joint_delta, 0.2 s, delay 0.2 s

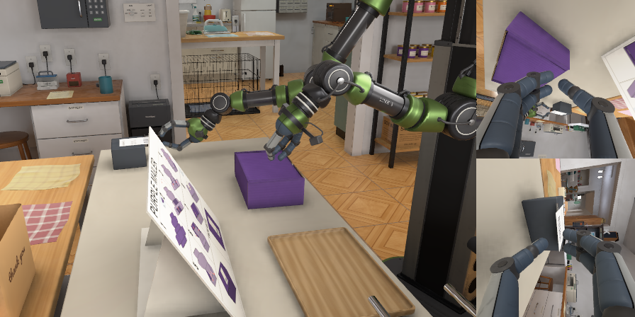R joints 40 24 58 20 -46 -32, 681 -617 78, 94 -29 -17, 16 -5 99, 21, tips 0 -20 146, 12 18 146, -12 18 146. L joints -23 20 95 -1 -68 -135, 613 -75 171, 5 -50 -87, 98 17 -4, 7, tips 0 12 146, 12 -11 147, -12 -11 147. Torso joints 617. Base. Camera 1237 722 545, -50 -79 -36, -84 54 -1

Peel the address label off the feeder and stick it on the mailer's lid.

R484583363503557501499t500500500i500500500m500500500 L500499500500500500501t500500500i500500500m500501501
